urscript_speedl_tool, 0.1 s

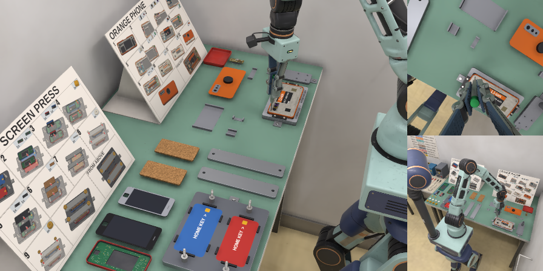R 218 836 1200, 0 100 0, -45 0 89, 11. Base. Camera 933, 1 64 76, 100 -2 0

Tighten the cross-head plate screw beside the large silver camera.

speedl(in_tool([0.006, -0.001, 0.000, 0.00, 0.02, 2.01]), a=5)
rq_move(255)
set_base([0.000, 0.000, 0.00])
